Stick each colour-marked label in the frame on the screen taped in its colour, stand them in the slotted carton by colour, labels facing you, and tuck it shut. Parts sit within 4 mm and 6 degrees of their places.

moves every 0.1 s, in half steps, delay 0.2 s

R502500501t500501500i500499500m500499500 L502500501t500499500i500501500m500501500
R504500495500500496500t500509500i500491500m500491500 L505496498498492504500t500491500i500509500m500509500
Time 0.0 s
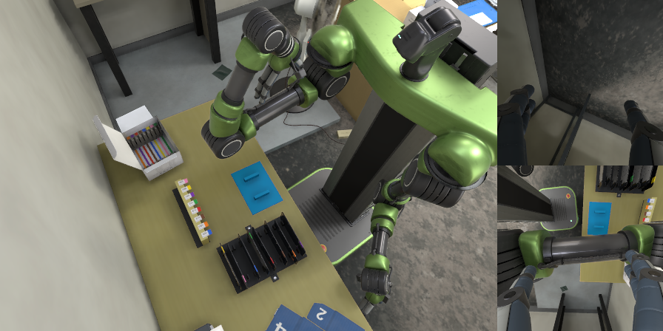C563 R524681407500600500418500443126t500425646i512574647m488574647e482704379 L611827269492588453581533548126t500575645i512426647m488426647e634785366

R506500487499498488500t500512500i500488500m500488500 L511490494496482509500t500488500i500512500m500512500
R507500475497498479500t500511500i500489500m500489500 L516484490492470512500t500489500i500511500m500511500
R511500463495496467500t500510499i500490499m500490499 L521480488491466514500t500489500i500511500m500511500
R514500456493496459500t500511500i500489500m500489500 L521480488491462515500t500489500i500511500m500511500
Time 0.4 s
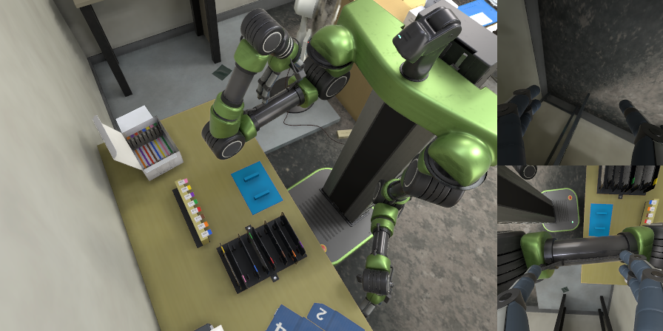C563 R524681405505600500418504443109t500436646i512562647m488562647e483706379 L612826268493586450576537554109t500564646i512437647m488437647e633785366

R517498453492496455500t500511500i500489500m500489500 L521478488492462516500t500489500i500511500m500511500
R518494451493498453500t500512500i500488500m500488500 L521478488492462516500t500489500i500511500m500511500
R519492454493500453500t500502500i500500499m500500499 L518478489491462515500t500489500i500511500m500511500
R519488454495500454500t500509500i500493500m500493500 L520478490491462515500t500489500i500511500m500511500
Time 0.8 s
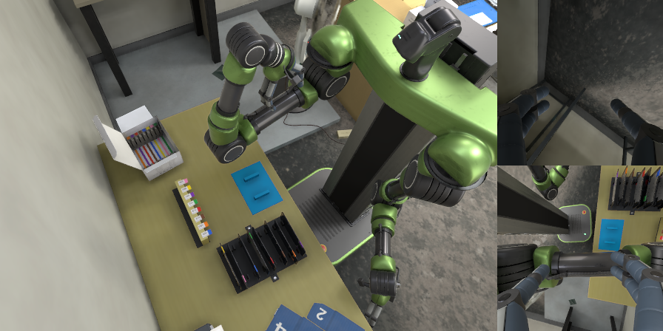C563 R527680397529596497422522441084t500449646i512550647m488550647e484715380 L615823266496584445559546566084t500551646i512450647m488450647e630786366

R518486456495500454500t500503500i500496500m500496500 L519478491491462515500t500489500i500511500m500511500
R517484455495502454500t500504500 L519476491490462517500t500489500i500512500m500512500
R516482457493504453500t500507499i500494500m500494500 L518476491490462517500t500488500i500512500m500512500
R514478456493504453500t500519497i500486499m500486499 L517476492491462515500t500488500i500512500m500512500
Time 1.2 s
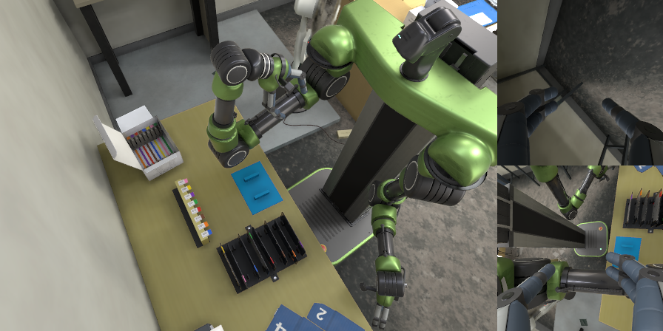C563 R530679391550586495429538440074t500454646i512545647m488545647e486722380 L618820264501581441542553573062t500540646i512461647m488461647e629786366

R511476457495506454500t500505500i500495500m500495500 L518476495491464515500t500487500i500513500m500513500
R509474456495508454500t500495500i500503500m500503500 L518476495491464515500t500487500i500513500m500513500
R505472456495508454500t500489501 L518476495490462517500
R503470455495508454500 L515476496490462517500t500490497i500508498m500508498
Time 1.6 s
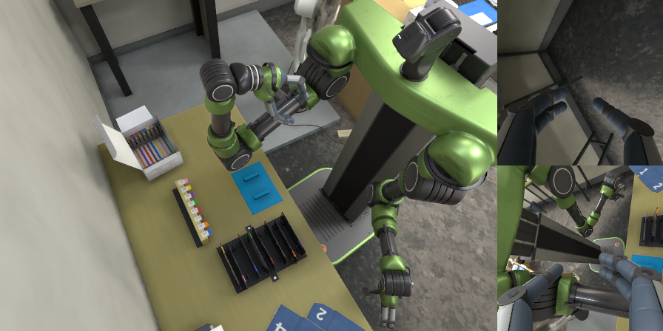C563 R533674382573568490441555441058t500463645i512538647m488538647e489732382 L621815262507577437518561577029t500523646i512477647m488477647e627786366

R500470453495510454500 L515476496490462517500t500495500i500504500m500504500
R495468454498512453500 L514474498491462515500t500491497i500507498m500507498
R491468452497514454500 L516474499492462516500t500484493i500513495m500513495
R487468452497514454500 L514472498492462516500t500497499i500503499m500503499
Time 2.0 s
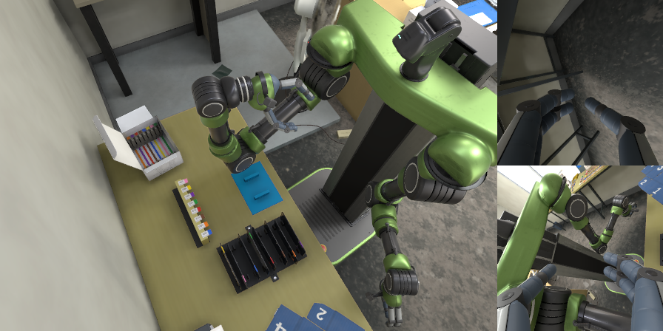C563 R533669374587546485454567442070t500456645i512543647m488543647e492739383 L624811261514575435496566575012t500514645i512485646m488485646e626786366

R483468450497516454500 L514472498490464517500t500506503i500497502m500497502
R482470454497514459500 L513472500490464517500
R482476463498512466500 L513470501491462515500
R488482474499510478500 L511476501494470513500
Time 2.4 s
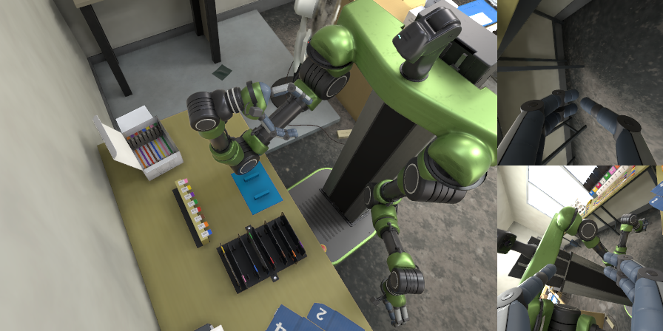C563 R531663366595523477468576444070t500456645i512543647m488543647e495745385 L626807261520573435474568569009t500513645i512487646m488487646e625786365

L506484501t500501500
L504492502498492504500
hold
hold
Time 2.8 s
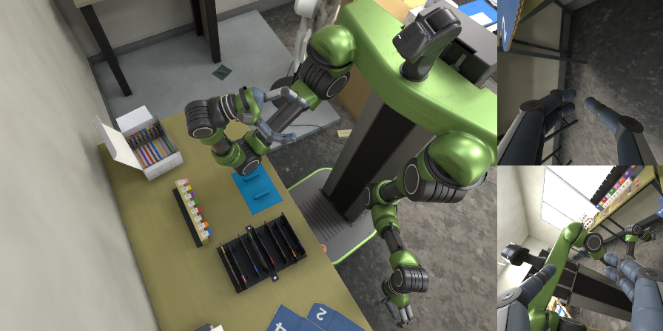C563 R529661363595514474473579445070t500456645i512543647m488543647e496747386 L627804261525573436462568563012t500515646i512486647m488486647e624786364

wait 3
R503500503
hold
hold
R503498503
R504496502 L502496501
R504488502e500492500 L502490501e500490500
R504478502e502480501 L502478501e500480500
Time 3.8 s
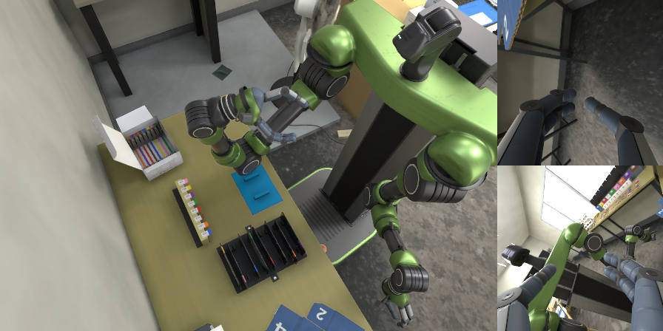C563 R529661363595513473473579445070t500456645i512543647m488543647e496747386 L627804261525573436462568563012t500516646i512486647m488486647e624786365

R501466503e502468501 L502466501e500466500
R501456503e502458501 L502456501e500456500
R501444503e500448500 L502444501e499450497
R502434501e497438497 L500434500e501446494
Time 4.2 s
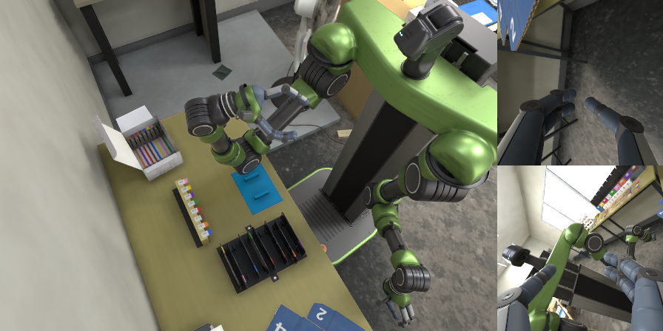C563 R529658363595513473473579445070t500456645i512543647m488543647e496745386 L627801261525573436462568563012t500516646i512486647m488486647e624784364

R502432501e497436497 L500432500e500444496
R504434502e499438497 L502434501e501442498
R504436502e498440499 L502436501e500440500
R503438503e500440500 L502438501e500440500
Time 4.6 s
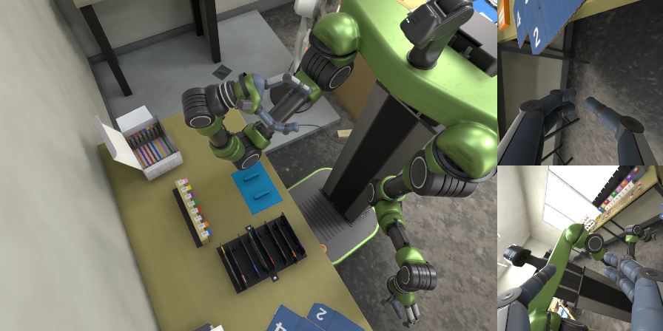C563 R529647363595513473473579445070t500456645i512543647m488543647e496733385 L627790261525573436462568562012t500516646i512486647m488486647e624773364

R501438503e500442500 L502440501e500440500
R501440503e500442500 L502440501e500442500
R502440501e500442500 L502440501e500442500
R502440501e500442500 L501438503e500442500
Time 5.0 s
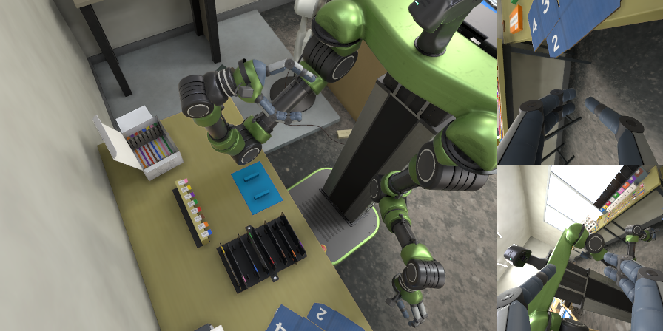C563 R529637363595513473473579445070t500456645i512543647m488543647e496723385 L627780261525573436462568562012t500516646i512486647m488486647e624763364

R502440501e500442500 L501438503e500440500
R503440503e500442500 L501440503e500440500
R503440503e500442500 L502440501e501442498
R503438503e500440500 L502438501e501442498
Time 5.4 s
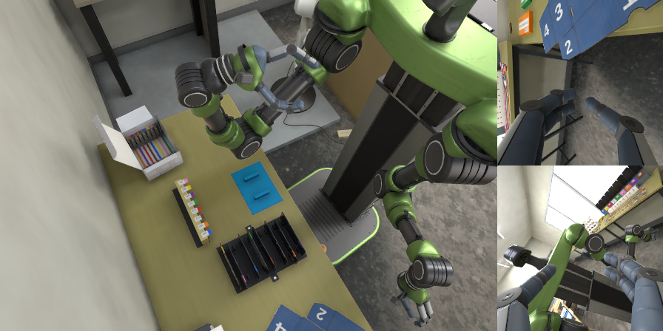C563 R529628363595513473473579445070t500456645i512543647m488543647e496715385 L627771261525573436462568562012t500516646i512486647m488486647e624755364

R502438501e500442500 L502440501e501442498
R502438501e500442500 L502440501e501442498
R502440501e500442500 L502440501e501442498
R503440503e500442500 L502440501e501442498
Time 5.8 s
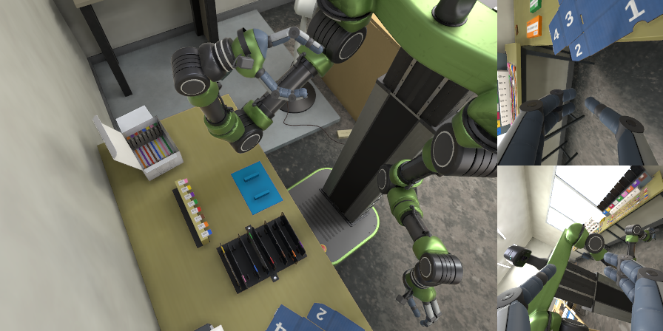C563 R529618363595513473473579445070t500456645i512543647m488543647e496705385 L627762261525573436462568562012t500516646i512486647m488486647e624746364

R503440503e500442500 L502438501e500442500
R503440503e500442500 L501440503e500442500
R502444501e502446501 L501444503e500442500
R502454501e505454503 L501454503e501442503
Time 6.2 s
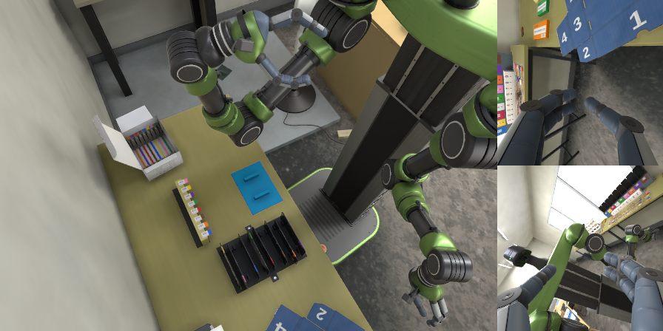C563 R529608363595513473473579445070t500456645i512543647m488543647e496693385 L628751261525573436462568562012t500516646i512486647m488486647e624733364

R502464501e505464503 L502464501e500454504
L502478501e501470503
R503488503
hold
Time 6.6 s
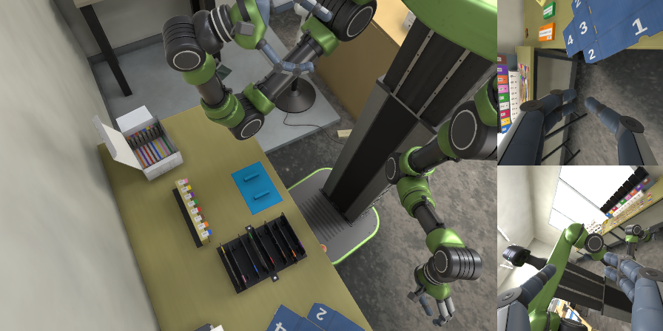C563 R529600363595513473473579445070t500456645i512543647m488543647e497687386 L627744261525573436462568563012t500516646i512486647m488486647e624725365

hold
hold
hold
B500497500
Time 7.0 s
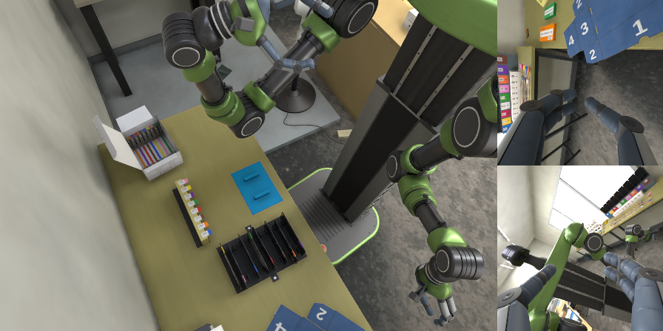C563 R529600363595513473473579445070t500456645i512543647m488543647e497686386 L627743261525573436462568563012t500516646i512486647m488486647e624725365

B500489500
B501478499
L497494507 B501466498
B501456498
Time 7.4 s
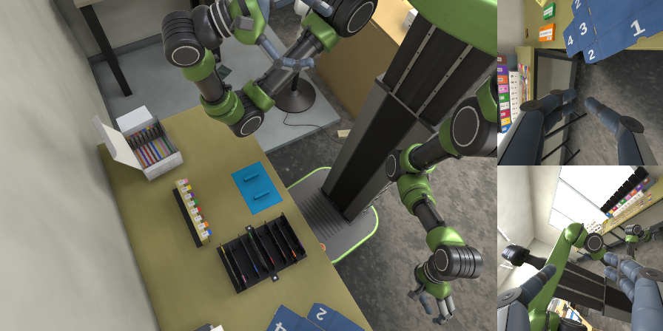C563 R528599365595514473473579445070t500456645i512543647m488543647e494686390 L625744264525573437462568563012t500516646i512486647m488486647e621725368

B501448498
B502442498
B502438497
B502438497
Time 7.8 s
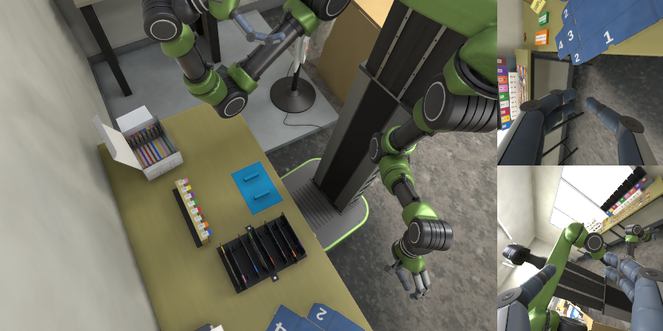C563 R513600385595513472473579445070t500456645i512543647m488543647e480686409 L611743283525573436462568563012t500516646i512486647m488486647e608725386

B502440497
B501443498
B501448498
B501456498
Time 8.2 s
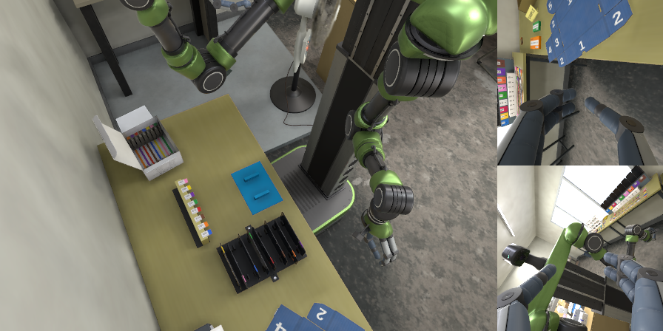C563 R497600408595513472473579445070t500456645i512543647m488543647e465686431 L594743304524573436463568563012t500516646i512486647m488486647e592725408

B501466498
B501477499
B500488500
hold
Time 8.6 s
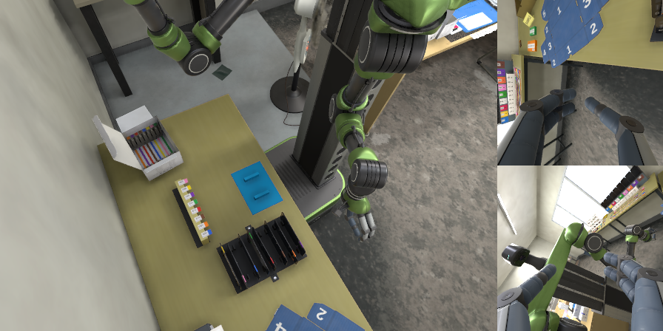C563 R487600422595513471472579445070t500456645i512543647m488543647e456686444 L584742318524572435463568563012t500516646i512486647m488486647e583725420

hold
hold
hold
R497500507
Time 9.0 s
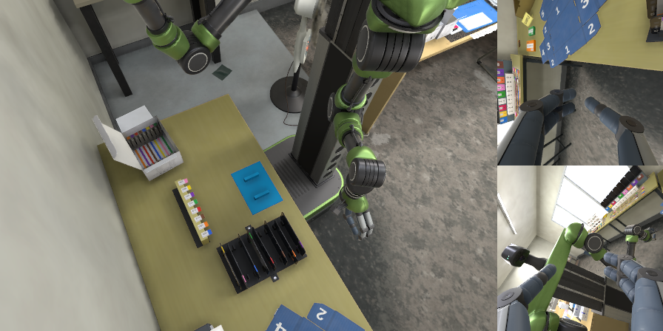C563 R488599421595514471472579446070t500456645i512543647m488543647e456686445 L584743317524573436463568563012t500516646i512486647m488486647e583725421

hold
hold
hold
hold
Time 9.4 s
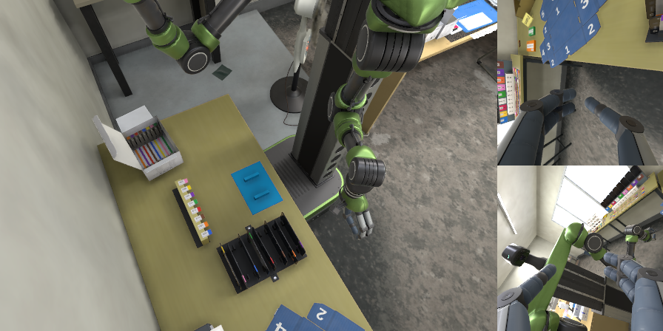C563 R487600422595513471472579446070t500456645i512543647m488543647e456686445 L584743318524573436463568563012t500516646i512486647m488486647e583725421

hold
hold
hold
R495512491499504493500 L493498501498494504500
